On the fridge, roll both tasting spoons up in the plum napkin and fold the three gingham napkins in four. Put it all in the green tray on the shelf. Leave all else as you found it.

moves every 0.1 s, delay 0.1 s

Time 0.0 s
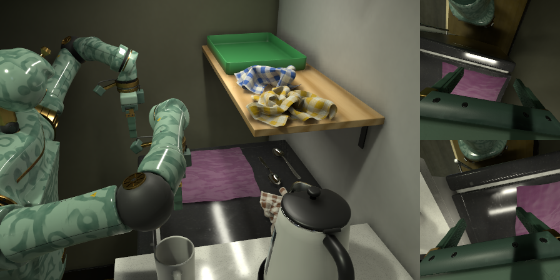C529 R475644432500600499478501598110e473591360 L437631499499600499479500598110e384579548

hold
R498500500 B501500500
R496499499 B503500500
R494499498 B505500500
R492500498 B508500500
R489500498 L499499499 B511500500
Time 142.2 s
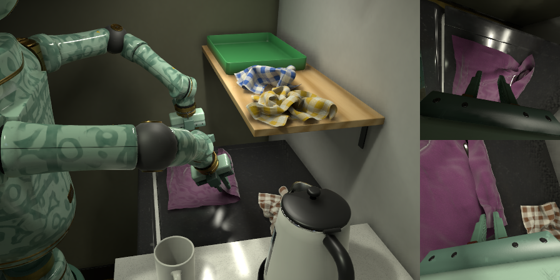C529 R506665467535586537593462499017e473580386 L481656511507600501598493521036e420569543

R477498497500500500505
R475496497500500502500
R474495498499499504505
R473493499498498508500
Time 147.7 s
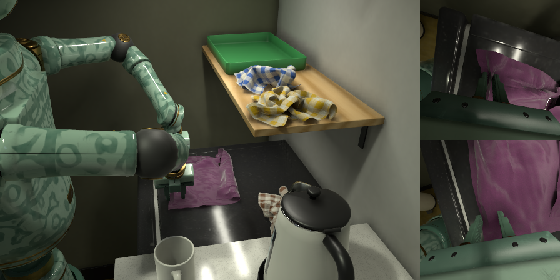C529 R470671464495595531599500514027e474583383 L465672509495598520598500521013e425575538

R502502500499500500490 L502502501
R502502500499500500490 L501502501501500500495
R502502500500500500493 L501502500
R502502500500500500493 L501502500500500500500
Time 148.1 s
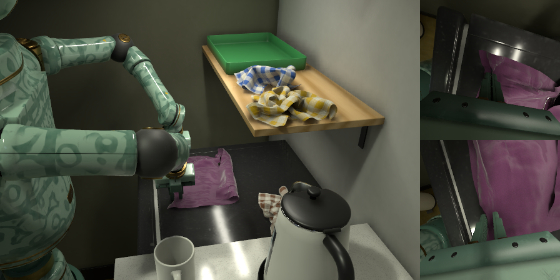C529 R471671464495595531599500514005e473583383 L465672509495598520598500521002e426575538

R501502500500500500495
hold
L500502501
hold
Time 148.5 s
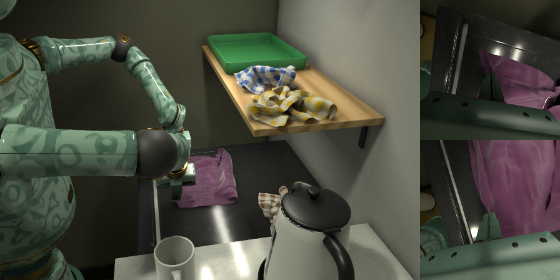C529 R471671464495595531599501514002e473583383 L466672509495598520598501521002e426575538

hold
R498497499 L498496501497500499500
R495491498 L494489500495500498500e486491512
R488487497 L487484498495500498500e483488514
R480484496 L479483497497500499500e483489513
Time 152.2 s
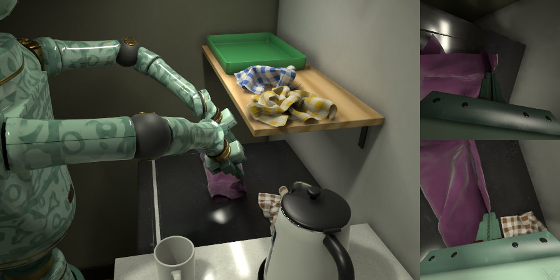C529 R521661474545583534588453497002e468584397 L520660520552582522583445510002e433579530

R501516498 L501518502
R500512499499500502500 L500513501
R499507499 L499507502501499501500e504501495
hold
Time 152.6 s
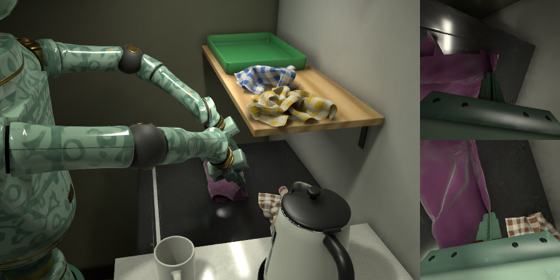C529 R521666475542584534590456498002e466588399 L520666521550584522584447511002e435582527

L499500501
hold
hold
hold
hold
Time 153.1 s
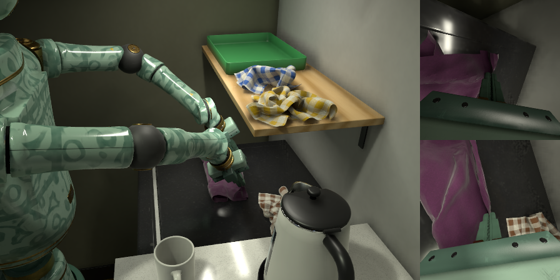C529 R521666474543584534590455498002e466588399 L520666520550584522584447511002e435581527

R500500498500500500510 L500501501500500500510
R501501499500500500513 L500501501500500500513
L500501501
R500501500500500500507 L500501500500500500507
R500501500 L500501500
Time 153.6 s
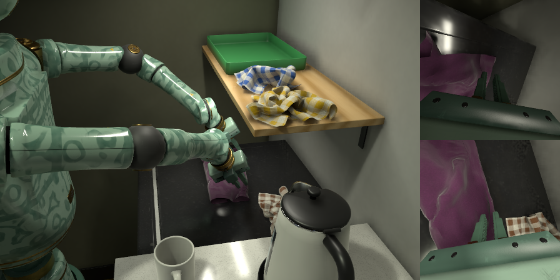C529 R522666474543584534589455498022e465589399 L521666521550584522584447511022e435582527

R500501500 L500501500
hold
hold
hold
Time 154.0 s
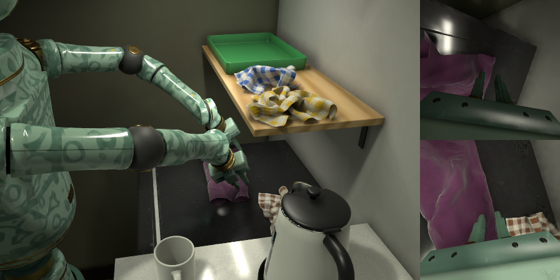C529 R522667474543584534589455498022e465589399 L521667521550584522584447511022e435582527

R497492500500500500504 L498492499500500500504
R494484499500500500512 L495484498500500500512
R490478498 L489478498
R486477497500500501515 L484478496500500501515
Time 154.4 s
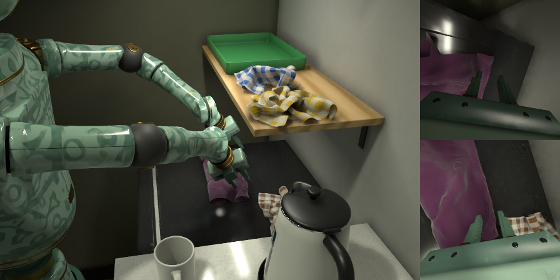C529 R521663474543584534589455498034e468584396 L519663521550584522584447511034e433578530

R481480496500499502500e511475489 L481481494498501502500
R477484495499499505515e508476489 L478485491495501504515
R474488493499499507500 L474489488491502506500
R471490492499498510511 L471491485488503508511
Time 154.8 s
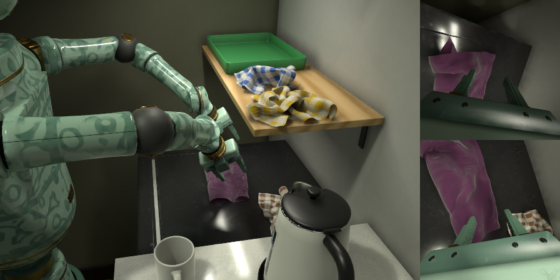C529 R513655472539586534591459499064e472574391 L511655518547587518586451512064e428573536

R470493492499498511500 L470493483487503509500
R471496492498498511505 L472496483487503509505
R476498494499498509500 L478498486489503508500
R483499495499499507500 L483500490491502506500
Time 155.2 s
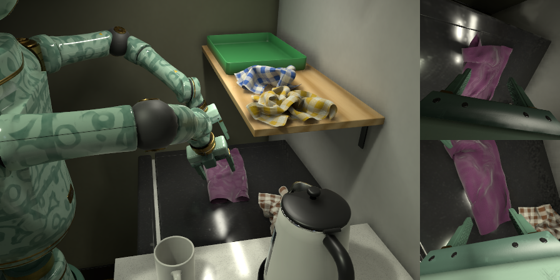C529 R501653469525591533596473502080e474570386 L500653511536593500592464516080e422570542

R491500497 L491500494
R496500499
hold
hold
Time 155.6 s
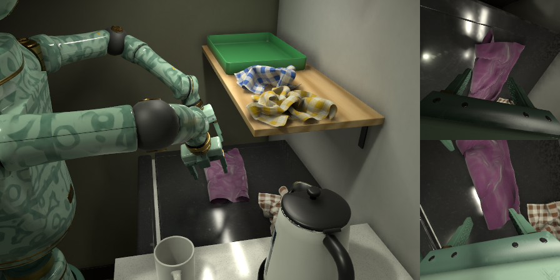C529 R497653468521592532597477503080e474570385 L496653509533594495593469517080e421570543

L499499500
hold
R500498497500499501500 L500500497499501502500
R500497490500498501500 L501503491498501504500
R499495482500497502500 L502505484498501506500e514499489
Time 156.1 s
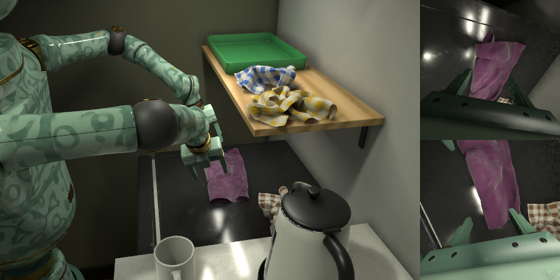C529 R497652466520592533597478504080e475570384 L496654508530595493594471517080e422571542

R498494476499496503500 L503507478497502508500e520501484
R497492473499495504500 L504507477496502508500
R496492471498494504500 L502509479496502508500
R495491472498493505500 L502509482497502508500
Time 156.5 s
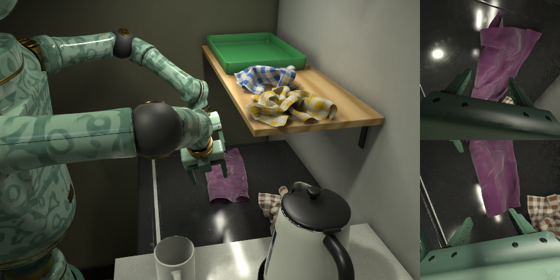C529 R496650456513594532598483511080e477566373 L498657499519597488597483515080e429572535

R495491471498492506500 L502510485497502508500
R494492471497490506500 L502510488498501507500
R492492471496487507500 L501510490498501506500
R491491472496487508500 L501510492498501506500
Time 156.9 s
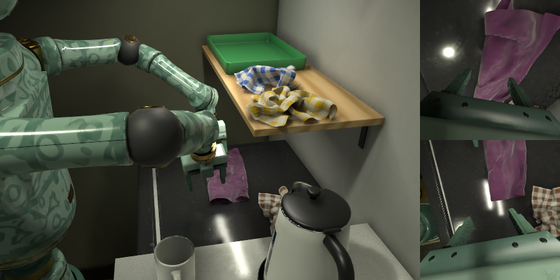C529 R494646443500595530596492526080e478564362 L499661494508598484599494514080e434576529

R490490472497488507500 L501512493498501505500
R491491473497491505500 L501514495499501503500
R493492476 L501516497
R495493481499499501500 L500515499
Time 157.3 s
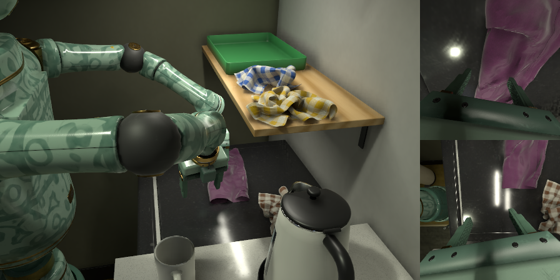C529 R490642432490596526593500538080e477561354 L499667492502598483599500512080e437581524

R496495486 L500514499
R497497492 L500509499
hold
R500499499
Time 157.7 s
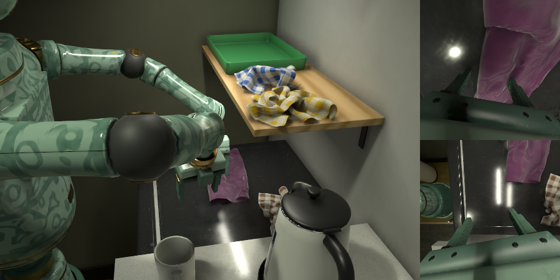C529 R489641429490596526593500538080e477560350 L499671491502598483599500512080e437584523

hold
hold
L500499500500500500490
hold
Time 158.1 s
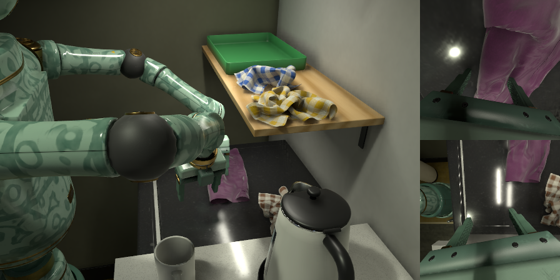C529 R489641428490596526593500538080e477560350 L499671492503598483599500512072e437584523

L499500500
L499500500
R499500500 L499500500500500500490
hold
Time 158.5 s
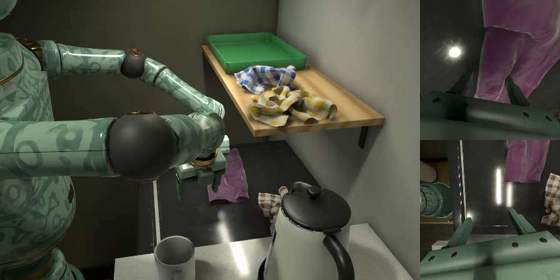C529 R489641429490596526593500538080e477560350 L499671492502598483599500512060e437584523

hold
hold
L500499500500500500490
hold
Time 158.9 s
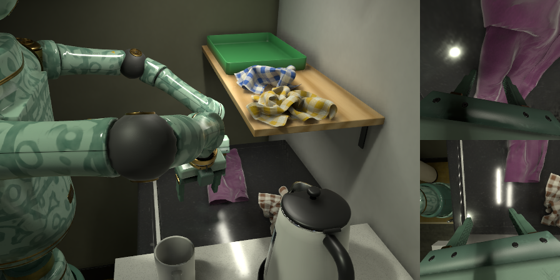C529 R489641429490596526593500538080e477560350 L499671492502598482599500512050e437584523

hold
hold
L499499500500500500490
hold
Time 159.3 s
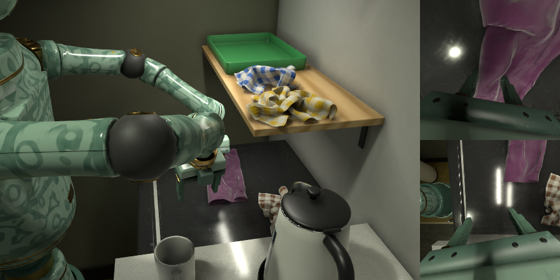C529 R489641429490596526593500538080e477560350 L499671492502598482599500512040e437584523

hold
L500500500
L500500500500500500490
hold
hold
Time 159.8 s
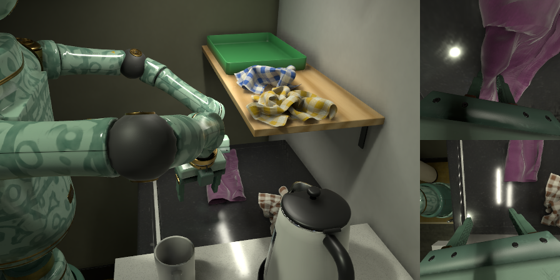C529 R489641429490596526593500538080e477560350 L499671492502598482599500512030e437584523

hold
L499499500500500500490
hold
hold
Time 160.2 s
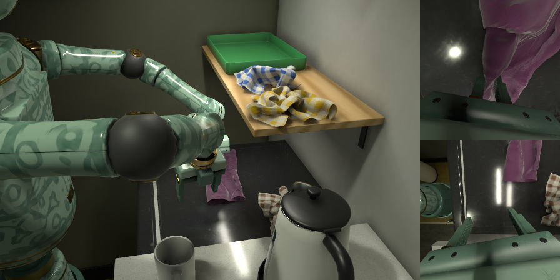C529 R489641429490596526593500538080e477560350 L499671492502598482599500512020e437584523

hold
L500500500500500500490
hold
hold
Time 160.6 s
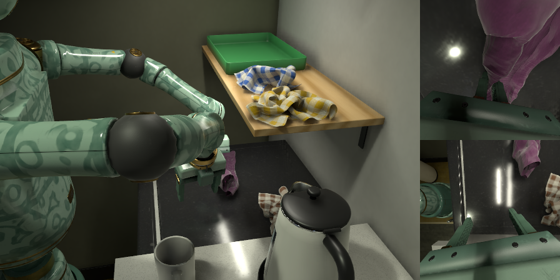C529 R489641429490596526593500538080e477560350 L499671492502598482599500512011e437584523

hold
L499499499500500500495
L499499499500500500495
hold
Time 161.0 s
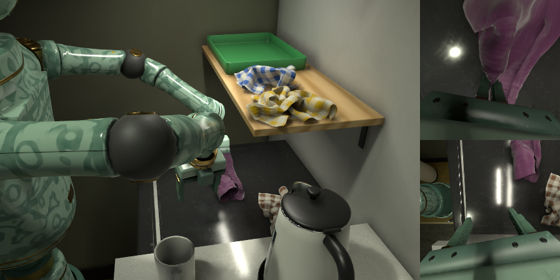C529 R489641429490596526593500538080e477560350 L499671492502598482599500512007e437584523

hold
hold
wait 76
L496495499
L492490499
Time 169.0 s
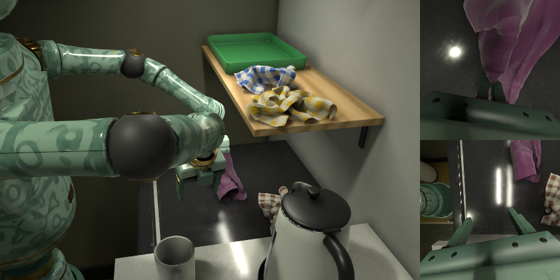C529 R489641429490596526593500538080e477560350 L499671492502598482599500512007e437583523

L488485498e495484512
L484482497500500500490
L483480496
L483479496
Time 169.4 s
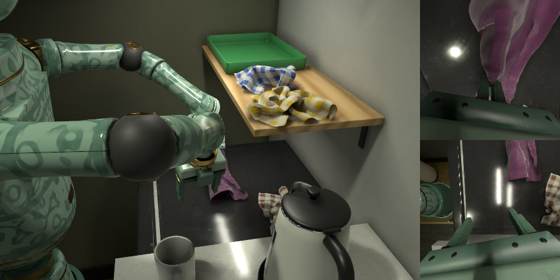C529 R489641429490596526593500538080e477560350 L494665491503598483599499512006e434577529

L483479496
L484479496
L483480496
L483480496
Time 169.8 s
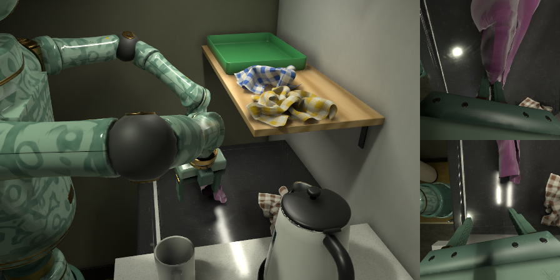C529 R489641429490596526593500538080e477560350 L487657489503598482599499512005e430570534

L483481496
L483481496
L482482496
L482482495e492485506
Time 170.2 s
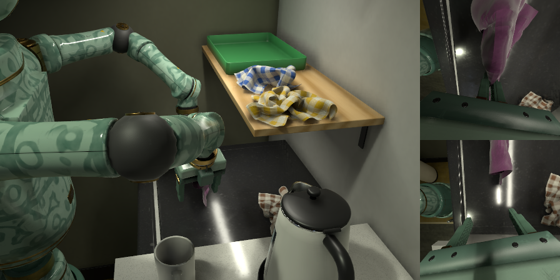C529 R489641429490596526593500538080e477560350 L480649487503598482599499512005e426565538

L483484496
L485486496
L488490498
L492492498
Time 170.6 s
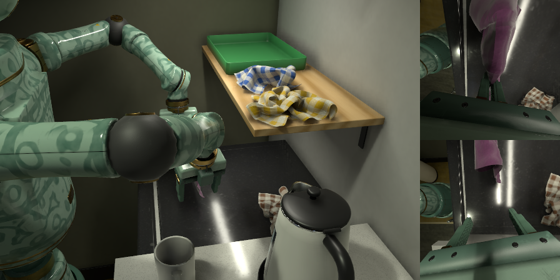C529 R489641429490596526593500538080e477560350 L473643486503598482599499512005e422561541

L495496499
hold
hold
hold
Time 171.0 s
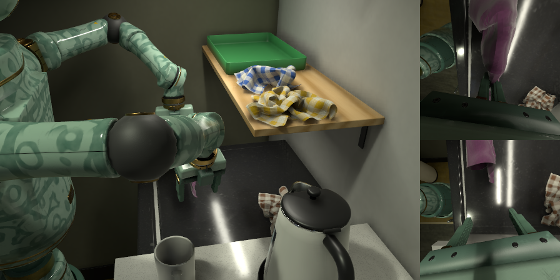C529 R489641429490596526593500538080e477560350 L472641486502598482599500512005e422560541

hold
hold
hold
hold
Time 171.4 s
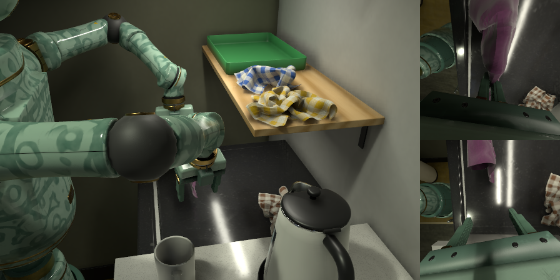C529 R489641429490596526593500538080e477560350 L472641486502598482599500512005e422560541

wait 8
L502504500501499499500
L504509500502499497500
L507515501503499495500
L509519502504499493500
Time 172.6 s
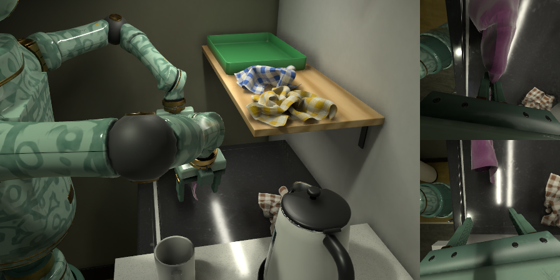C529 R489641429490596526593500538080e477560350 L474645486506599485599496513005e423562540

L512519503503499491500
L514518503503499489500
L517516505503498486500
L519515505503497484500
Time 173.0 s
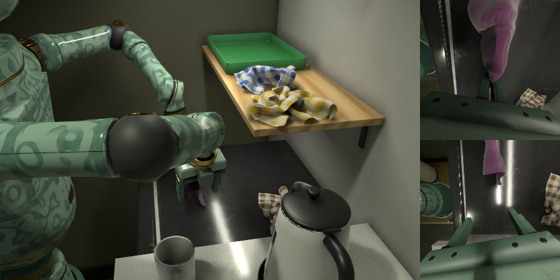C529 R489641429490596526593500538080e477560350 L480653487521597489597480515005e424567540

L520513505502497483500
L521512504502498483500
L521511504501498484500
L521511504501498485500
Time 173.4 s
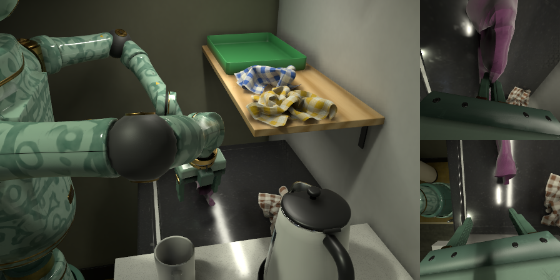C529 R489641429490596526593500538080e477560350 L488659489543590493589459517005e423574540

L520511505502498487500
L520511505502498487500
L520511505502498488500
L520511504501499489500
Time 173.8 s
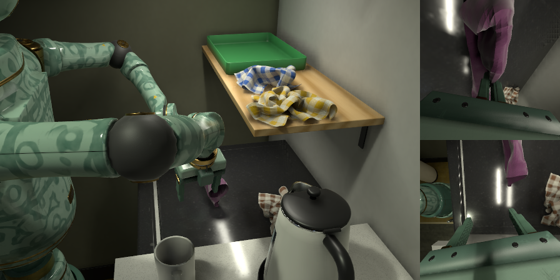C529 R489641429490596526593500538080e477560350 L497664491559581496580443518005e423583539

L518509504501499490500
L516507504501499491500
L512505503501499494500
L508503502501499496500e502505496
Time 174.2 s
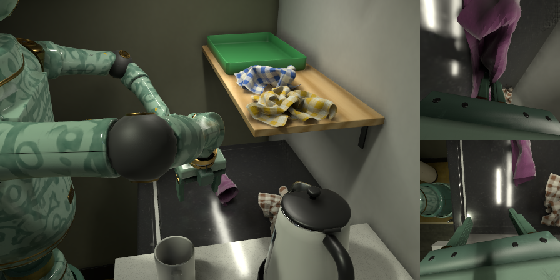C529 R489641429490596526593500538080e477560350 L504668492568574498573434518005e423590537

L504502501
L501500500
hold
hold
hold
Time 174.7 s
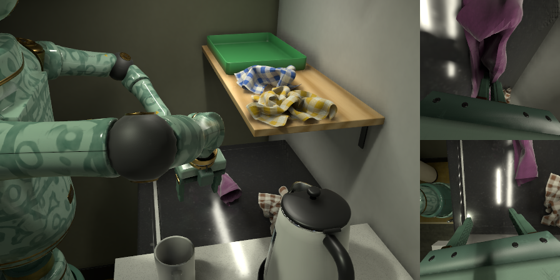C529 R489641429490596526593500538080e477560350 L505668493569573499572433518005e424590536

hold
L502498501499500499511
L503496501499500499527
L502491502500500500500
L498488501500500502507
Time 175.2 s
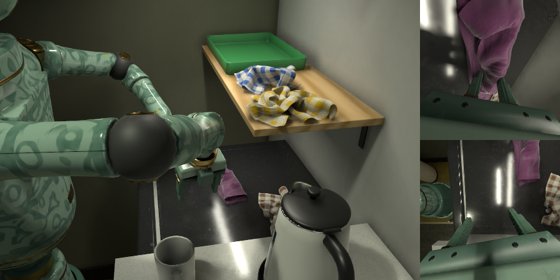C529 R489641429490596526593500538080e477560350 L506667493569572498571432519032e424589536

L492485501500501504500
L486485500499501506508
L487487500499501507500
L491489500499501508510
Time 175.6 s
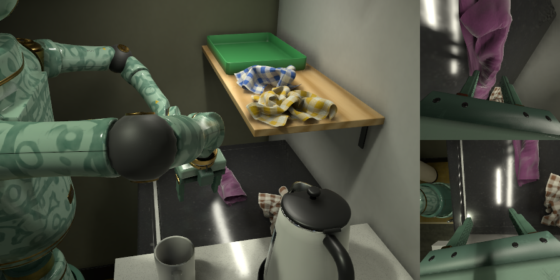C529 R489641429490596526593500538080e477560350 L502661493564577497576438519047e423583539

L496489499499501509500
L499490499499501511510
L501491499498501513500
L503491500498500515507
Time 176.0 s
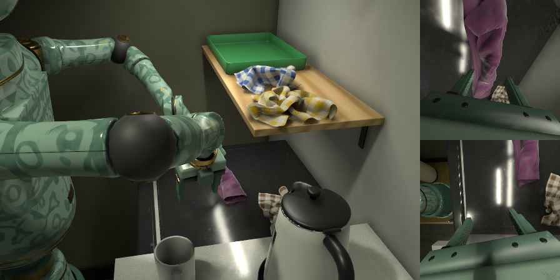C529 R489641429490596526593500538080e477560350 L501657493551586495585450518067e426574538

L505492499498500515500e518480485
L505494498498501514504e516485485
L505496499498501511500
L504496499498500508500
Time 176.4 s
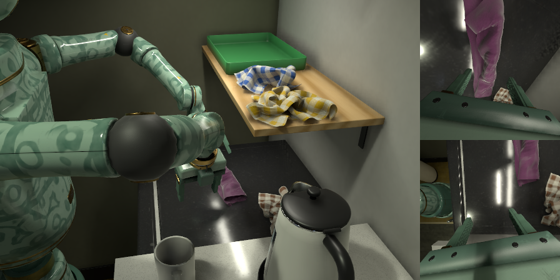C529 R489641428490596526593500538080e477560350 L503655493534594492593468519078e432568532

L501498499499500505500
L500499499
hold
hold
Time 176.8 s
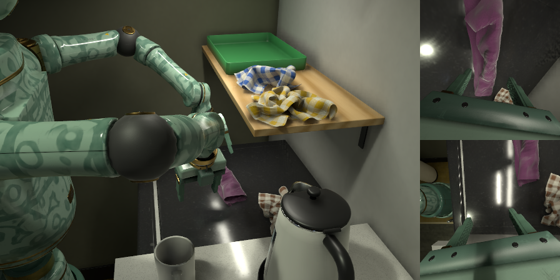C529 R489641429490596526593500538080e477560350 L504654493529595491594473519078e433568531

L500505500499499504505
L500511500498499508514
L501516500498499510500
L501519500498499511500
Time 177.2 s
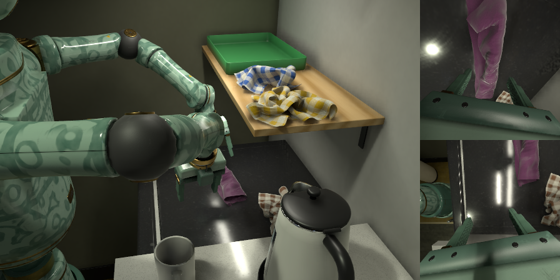C529 R489641429490596526593500538080e477560350 L504658493521597489596482520078e436572528

L500521499498499510500
L500521499498499508500
L500519500499500505500
L500517500499500503500
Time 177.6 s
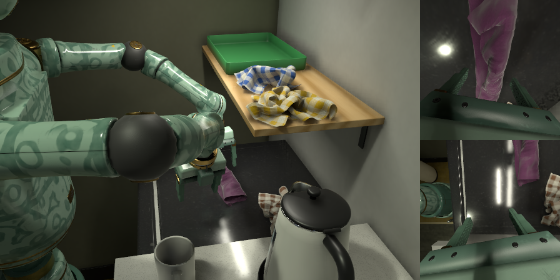C529 R489641429490596526593500538080e477560350 L504667493509599487598494521092e439579521

L500513500500500502500
L500508500
L500504500
hold
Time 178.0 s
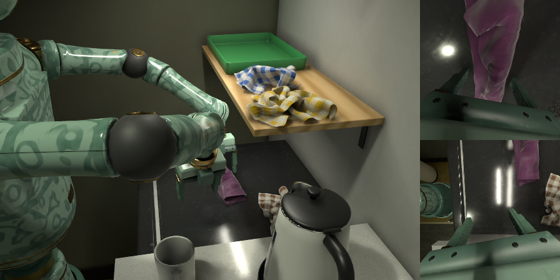C529 R489641429490596526593500538080e477560350 L505671493507599487598496521092e440583519

hold
L499499500
hold
L499499500500500500487
hold
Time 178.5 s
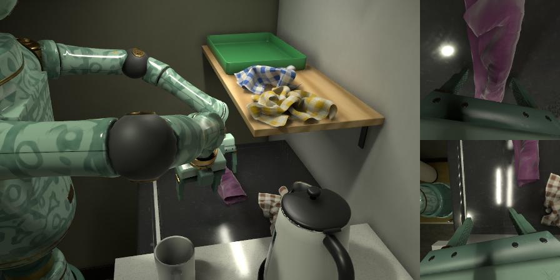C529 R489641429490596526593500538080e477560350 L504671493507599487598496521085e440583519

L500500500
hold
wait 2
L500499500500500500487
hold
